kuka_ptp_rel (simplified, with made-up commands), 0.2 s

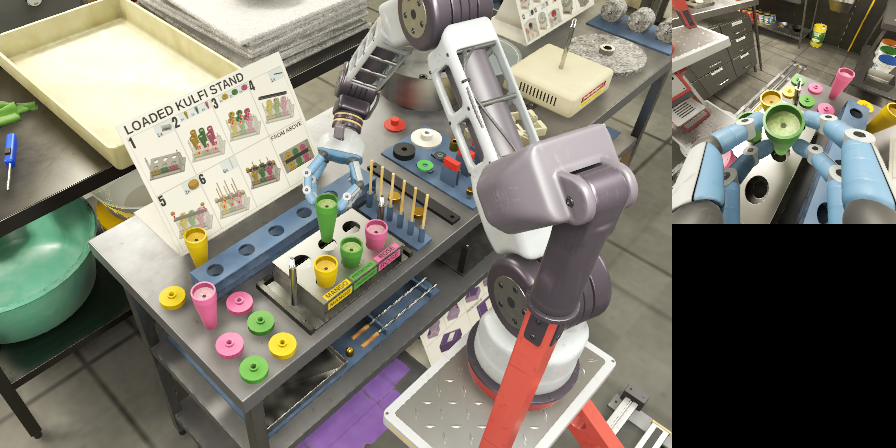R joints 19 45 97 33 86 -71, 686 -11 166, -41 72 -56, 84 54 8, 38, tips 18 -27 146, 18 28 146, -18 17 146, -18 -20 146. Torso joints 503. Camera 36 609 992, 51 -50 -70, -70 -72 0

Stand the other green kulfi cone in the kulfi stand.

PTP_REL {A1 0.08, A2 1.57, A3 0.13, A4 0.12, A5 -1.64, A6 -1.23}
GRIP(23.8)
SET_ring({ring_x 0.0, ring_y 0.0, ring_z 1.0})
